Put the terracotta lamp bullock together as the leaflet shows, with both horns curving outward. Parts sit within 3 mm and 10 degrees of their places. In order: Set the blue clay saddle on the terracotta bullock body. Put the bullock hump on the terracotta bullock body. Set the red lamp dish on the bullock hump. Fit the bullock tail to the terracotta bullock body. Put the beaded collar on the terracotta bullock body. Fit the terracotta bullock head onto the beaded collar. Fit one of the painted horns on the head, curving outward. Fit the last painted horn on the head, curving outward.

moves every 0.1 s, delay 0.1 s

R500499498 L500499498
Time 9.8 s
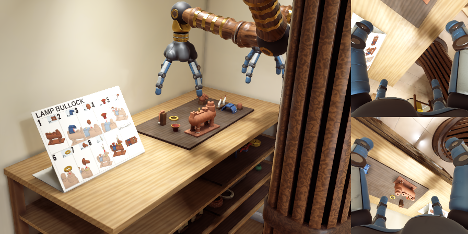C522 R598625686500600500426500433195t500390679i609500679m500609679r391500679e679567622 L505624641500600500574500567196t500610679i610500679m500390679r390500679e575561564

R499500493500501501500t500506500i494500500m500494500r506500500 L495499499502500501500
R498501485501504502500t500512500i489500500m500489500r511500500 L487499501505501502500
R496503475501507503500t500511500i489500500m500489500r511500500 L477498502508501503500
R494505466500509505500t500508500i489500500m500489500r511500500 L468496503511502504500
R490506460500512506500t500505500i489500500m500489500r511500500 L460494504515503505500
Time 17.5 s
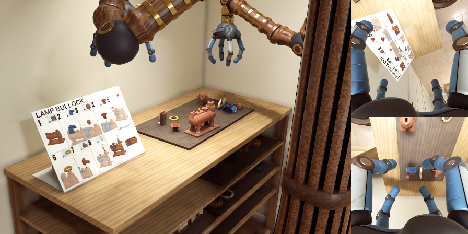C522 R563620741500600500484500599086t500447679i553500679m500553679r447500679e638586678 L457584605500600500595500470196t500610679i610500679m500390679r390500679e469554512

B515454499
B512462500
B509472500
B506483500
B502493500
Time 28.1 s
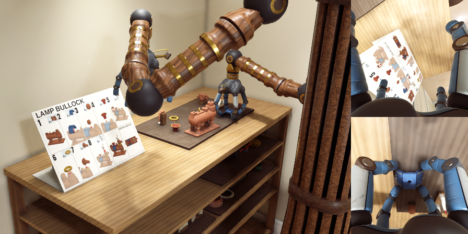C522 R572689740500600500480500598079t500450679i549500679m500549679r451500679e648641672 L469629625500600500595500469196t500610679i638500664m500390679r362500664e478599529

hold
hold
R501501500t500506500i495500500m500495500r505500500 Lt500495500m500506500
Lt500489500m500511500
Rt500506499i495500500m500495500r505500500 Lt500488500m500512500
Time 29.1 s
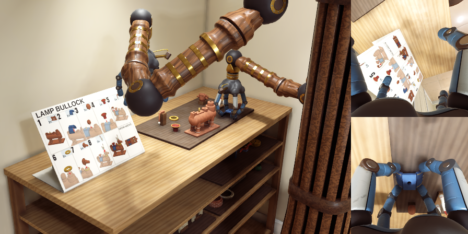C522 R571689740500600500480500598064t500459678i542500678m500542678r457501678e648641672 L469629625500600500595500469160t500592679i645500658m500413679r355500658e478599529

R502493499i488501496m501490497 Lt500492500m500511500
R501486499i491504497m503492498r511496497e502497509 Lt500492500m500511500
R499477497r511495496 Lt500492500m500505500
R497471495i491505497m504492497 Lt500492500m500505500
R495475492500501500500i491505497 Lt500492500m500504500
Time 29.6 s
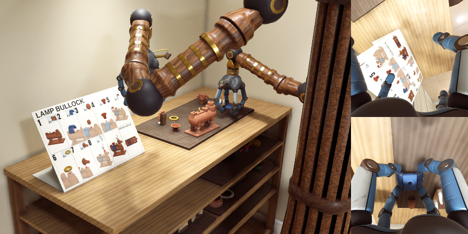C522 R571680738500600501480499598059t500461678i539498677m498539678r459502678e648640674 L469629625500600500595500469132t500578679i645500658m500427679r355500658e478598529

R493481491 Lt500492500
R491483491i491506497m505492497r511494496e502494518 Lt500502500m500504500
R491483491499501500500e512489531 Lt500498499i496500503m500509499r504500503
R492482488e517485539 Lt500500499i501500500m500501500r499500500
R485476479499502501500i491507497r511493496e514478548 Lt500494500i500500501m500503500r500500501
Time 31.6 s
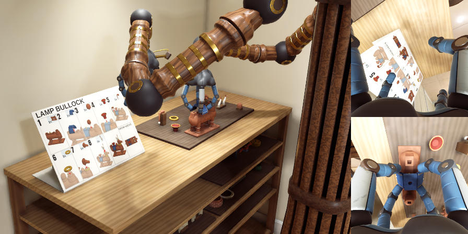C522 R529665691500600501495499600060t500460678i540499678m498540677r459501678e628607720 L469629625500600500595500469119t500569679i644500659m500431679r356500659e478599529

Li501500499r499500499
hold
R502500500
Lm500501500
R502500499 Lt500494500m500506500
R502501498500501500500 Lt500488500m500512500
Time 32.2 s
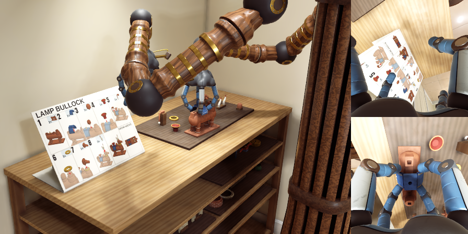C522 R529665691500600500496500600060t500460678i540499678m498540677r459501678e629607720 L469629625500600500595500469119t500569679i646500658m500431679r354500658e478599529

R502502498 Lt500497500i499500501m500504500r501500501
R502502499 Lt500494499i496500503m500510499r504500503
R502503500 Lt500497500i500500499m500503500r500500499
R502504500 Lt500497500i501500499m500503500r499500499
R502503500 Lt500494499i498500502m500508499r502500502
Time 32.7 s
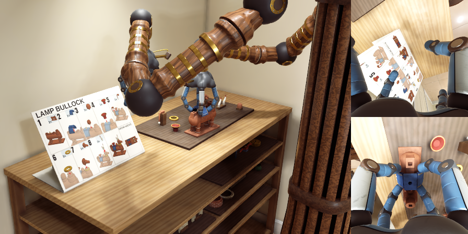C522 R529667690500600500497500600060t500460678i540499678m498540677r459501678e629608720 L469629625500600500595500469097t500559678i644500659m500442678r356500659e478599529

R502501500 Lt500499500i501500499m500502500r499500499
Lm500498501
Lt500502501i503500498m500496501r497500498
R501499500
hold
hold
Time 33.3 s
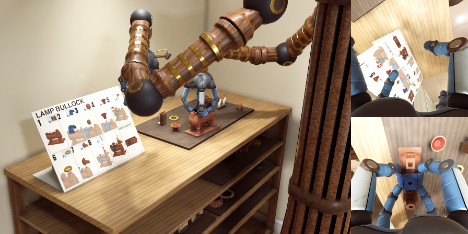C522 R529668690500600500497500600060t500460678i540499678m498540677r459501678e629608719 L469629625500600500595500469095t500558679i646500657m500443679r354500657e478599529

R501499500
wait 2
Lm500501500
R502502500 Lt500495500m500505500
R502506500
R501509500 Lt500495500m500505500
R501508500 Lt500495500m500505500
R501504500 Lt500498499i499500501m500504499r501500501
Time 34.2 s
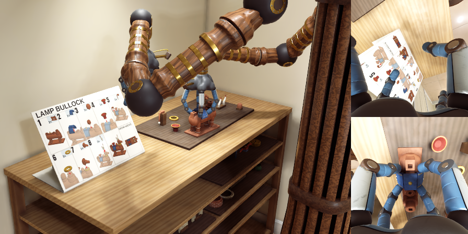C522 R529670690500600500497500600060t500460678i540499678m499540677r459501678e629609719 L469629625500600500595500469086t500553679i646500658m500447679r354500658e478599529

Lt500494499i496500503m500509498r504500503
R502503500500500500500 Lt500499500i499500500m500502500r500500499
Lt500495499i499500501m500506499r501500501
R502502499 Lt500501501i503500497m500497501r497500498
hold
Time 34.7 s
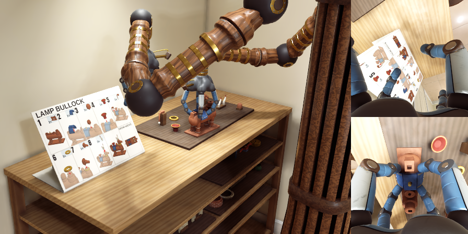C522 R529671691500600501497499600060t500460678i540499678m499540677r459501678e629609718 L469629625500600500595500469073t500547678i644500659m500454678r355500658e478599529

hold
R504502502 Lt500499500i501500499m500503498
R506502504 Lt500493494m500509491
R508502506 Lt500489489m500511488
R509502507t499507497i489509495m507494498r510492496 Lt500488486m500512488
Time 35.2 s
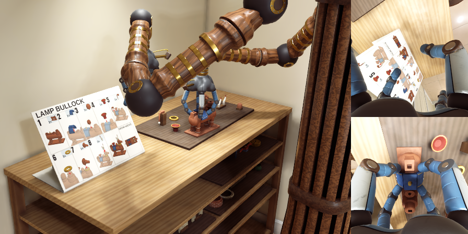C522 R529671691499600501497499600060t500459678i541498678m500539677r459501678e630609718 L468629625500600500595500469069t500545677i646500657m500457675r354500658e478599529

R511501510e506497505 Lt500489490m500509493
R513501512 Lt500496499i499500501m500501500
R513501514 Lt500505504i500500501m500499499
R513501514 Lt500503499m500503498
R513501514 Lt500499496m500502498
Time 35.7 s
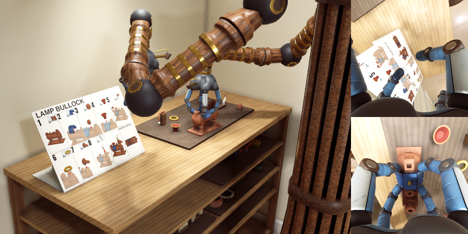C522 R534671695499600501496499600060t500459678i541497678m501539676r460500677e635609720 L469629625500600500595500469047t500533667i646500657m500467665r354500658e478599530

R513501513t499508497i489510496m505495499r509493497 Lt500494496m500503499
R513501513
R513501512e509497504
R509501509
hold
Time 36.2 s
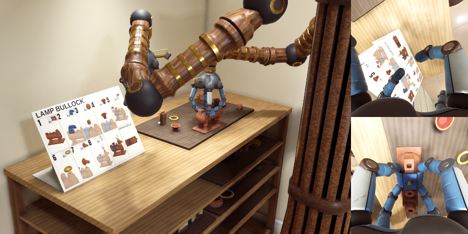C522 R539671701500600501496499600060t500459678i541497678m501539677r459500677e642609722 L469629625500600500595500469040t500530663i646500658m500471663r354500658e478599529

hold
Lt500503501
Li499500501m500503499r501500500
Lt500503500i500500499m500500501r500500499
Rt500504499i494504499m502498500r505496499 Lt500497499m500504500
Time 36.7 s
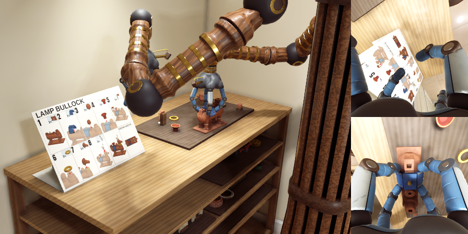C522 R540671702500600501496499600060t500459678i541497678m501539677r459500678e642609722 L469629625500600500595500469041t500532664i646500658m500472662r357500660e478599529

Rt500501500i499500500m500499500r501500500 Li501500499
Rt500499500i501500500m500501500r499500500 Lt500496500m500503500
R503500502t500499500i502501500m500502500r498500500 Lt500495500
R503497501t500499499i502502500m500503500r497499500 Lt500499499i499500501m500502499
R503490501t500498499i502502500m500504500r497499500 Lt500496497i495500505m500508495r497500498
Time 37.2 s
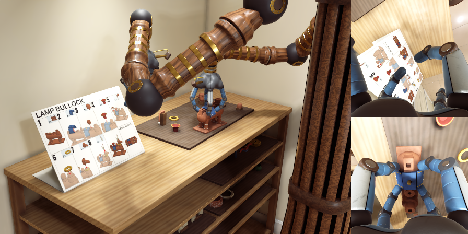C522 R540671702500600501497499600064t500456679i544495678m500540677r458501678e642609722 L469629625500600500595500469032t500527663i646500657m500475663r360500662e478599529

R503481501t500498499i502502499 Lt500499500i499500500m500501499r495500495
R503473501t500498500 Lt500496499i497500503m500504498r497500497
R507471507500501500500i502502500m500503501r498500500e499482515 Lt500494497i493500505m500507496r504500503
R513472517500503500500t500498501i502502501m500504502r497500501e508471524 Lt500500501i502500498m500496502r497500498
R522477529500504500500e520476521 Lm500494504
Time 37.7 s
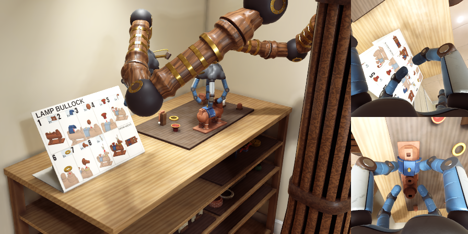C522 R542659705500600501498499600071t500453678i546498678m500544677r454500678e643605726 L469629625500600500595500469019t500521660i640500663m500483658r358500661e478599529

R529485539499506500500i501501501m500503501e529487512 Li506500495
R533493544499508500500e534494506
R534498545500509499500r499500500e534496502
R534503545500511499500e533498499
R533507544500513500500e531500497
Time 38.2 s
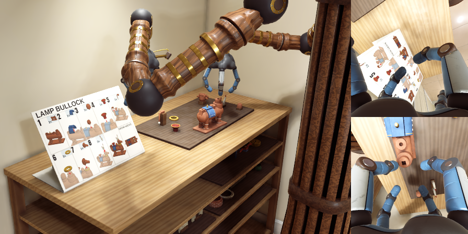C522 R560654729500600500514500599076t500452679i548499679m500548679r452500679e663597731 L469629625500600500595500469030t500524662i646500657m500476663r355500659e479599529

R533510544500514500500e529502495
R533512544500514500500e526502494
R532515543500513500500e523501494
R531519542501511500500e519502495
R531523540501509500500e516503494
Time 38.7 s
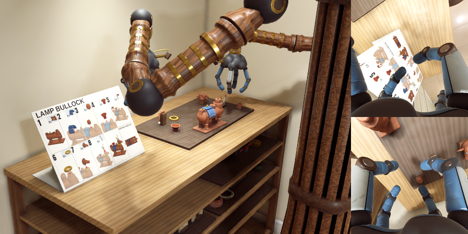C522 R577662753500600499538501592076t500452679i548499679m500548679r452500679e678599728 L469629625500600500595500469030t500524662i646500657m500476663r355500659e479599529

R529526538501507500500e512503494
R524530532501505500500e507504494
R518534524501504500500e501510492
R512534514e496516489
R505531505e494515490
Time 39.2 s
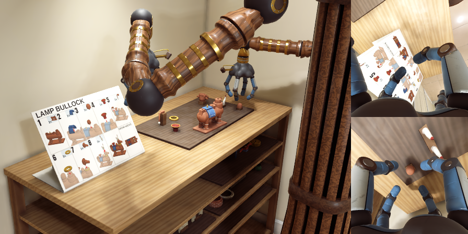C522 R588678769500600499546501589076t500452679i548500679m500548679r452500679e682601724 L469629625500600500595500469030t500524662i646500657m500476663r355500659e479599529

R501526499501500500500e493510494
R500518498
R500511498
hold
hold
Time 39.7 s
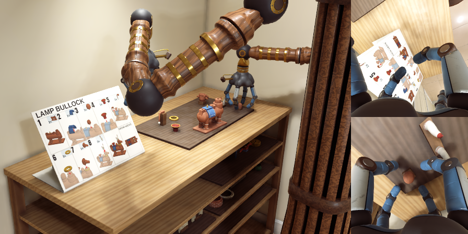C522 R589689769500600500547500588076t500452679i548500679m500548679r452500679e681607720 L469629625500600500595500469030t500524662i646500657m500476663r355500659e478599529

hold
hold
hold
R500499499 L500500499
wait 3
R501501498t500506500i495500500m500495500r506500500
R501502498t500511500i489500500m500489500r511500500
Rt500512500i488500500m500488500r512500500
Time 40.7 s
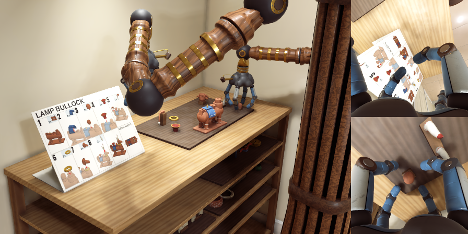C522 R589689769500600500547500589074t500453679i547500679m500547679r453500679e681607720 L469629625500600500595500469030t500524662i646500657m500476663r355500659e479599529

R500500499t500512500i488500500m500488500r512500500
Rt500512500i488500500m500488500r512500500
Rt500512500i488501500m500488500r513500500
Rt500511500i487501500m500487500r513500500
Rt500503499i495500498m500495498r505500498
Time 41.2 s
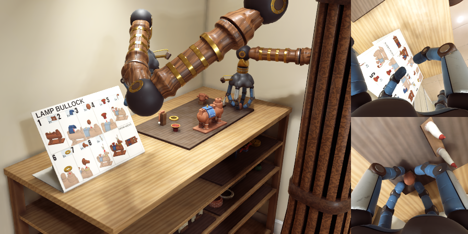C522 R588690769500600500547500589035t500474679i529500679m500529679r471500679e680607720 L469629625500600500595500469030t500524662i646500657m500476663r355500659e478599529

Rt500502499i498500499m500498499r503500499
Rt500502499i497500499m500497499r503500499
Rt500506498i492500497m500492497r508500497
Rt500508497i488500495m500488495r512500495
hold
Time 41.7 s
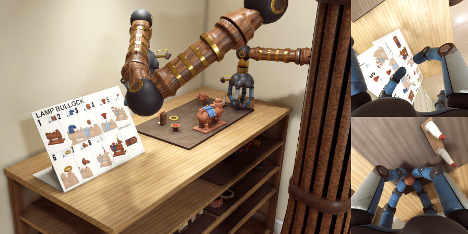C522 R588690769500600500547500589024t500479679i522500678m500523679r478500679e681607720 L469629625500600500595500469030t500524662i646500657m500476663r355500659e478599529

Rt500506498i492500497m499491496r509500496
hold
hold
Rt500506497i492500496
hold
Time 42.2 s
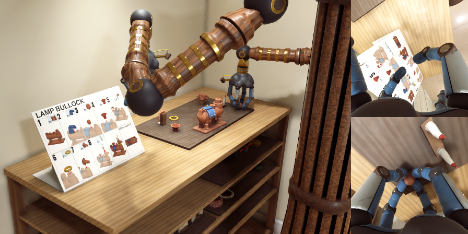C522 R588690769500600500547500589023t500480679i521500679m500522679r478500679e680607720 L469629625500600500595500469030t500524662i646500657m500476663r355500659e478599529

hold
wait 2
R501498499
R501493499
R501486499
R500478498
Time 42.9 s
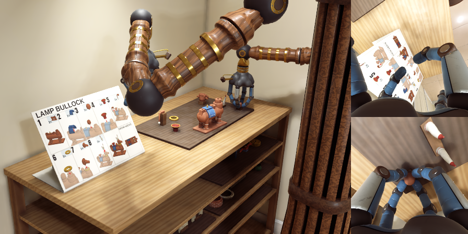C522 R588688769500600500547500589023t500480679i521500679m500522679r478500679e681607720 L469629625500600500595500469030t500524662i646500657m500476663r355500659e478599529

R498472496e501490508
R492470487500499500500e498490509
R485471477499497500500
R479472469499495500500t500507496i491500495m500490495r510500495
R476471464500493500500i490500495m500488494r512501494
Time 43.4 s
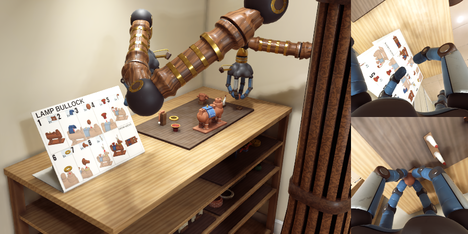C522 R584673762500600500544500590023t500480679i521500679m500522679r478500679e682603723 L469629625500600500595500469030t500524662i646500657m500476663r355500659e479599529

R473473461500491500500t500508496i489499495e482494510
R473475460500489499500m500487494r513500494e479492512
R472477459499487499500e475493511
R472478458499485500500i489500494e473494510
R471480458499485500500e471494509
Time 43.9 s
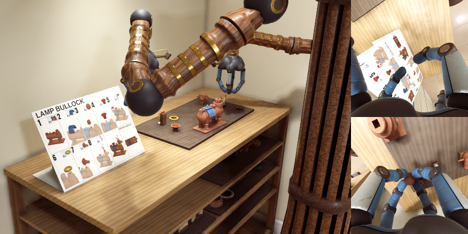C522 R567658738500600501522499598022t500480679i521500679m501522679r479500679e670600728 L469630625500600500595500469030t500524662i646500657m500476663r355500659e478599529

R471482457499486500500m499488494r512500494e469485515
R471486457500487500500t500507497i491500496m499490495r510500495e467479517
R472490458500489500500t500508496i490500495m499488494r512500494e465486511
R474497461499491501500t500507496i491500496m499489495r511500495e467497502
R478505467499493501500t500506496i492500496m499491495r509500495e472504497
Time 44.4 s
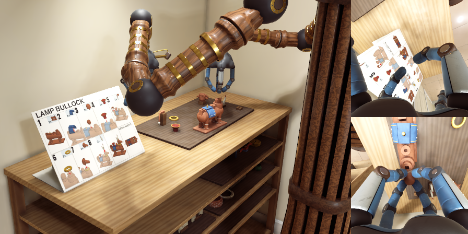C522 R552652718500600501501499600022t500480679i521500679m500522679r479500679e656594734 L468630625500600500595500469030t500524662i646500657m500476663r355500659e479598529

R486514477499495500500t500505497i493500497m499492496r508500496e481507495
R493520487499497500500t500506497i493500496e490508494
R498518495r509501496
R500513498t500507497i491500496m500490495r510501495
R502507500500500501500t500506497i493500497m500491496r509501496
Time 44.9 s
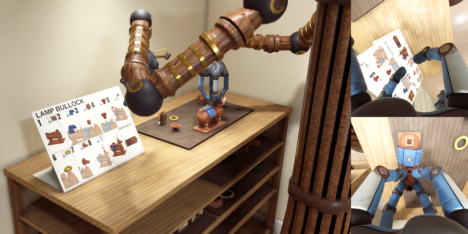C522 R546661709501600500494500600023t500480679i521500678m500522679r479500679e647598731 L468630625500600500595500469030t500524662i646500657m500476663r355500659e479599529

R502502500
Rm499491496
hold
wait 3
R502499501
hold
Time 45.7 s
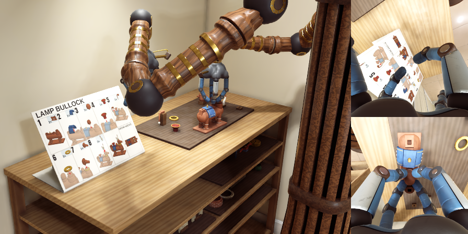C522 R546661709500600500494500600023t500480679i521500679m500522679r479500679e648598731 L468630625500600500595500469030t500524662i646500657m500476663r355500659e479599529

hold
hold
R501501499
R501502498
R501502498
R501502499
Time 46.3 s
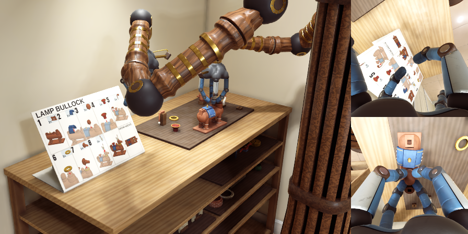C522 R546662709500600500494500600023t500480679i521500679m500522679r479500679e648599731 L468630625500600500595500469030t500524662i646500657m500476663r355500659e479599529

R501504500
R502505500
R502506500
R502506499
hold
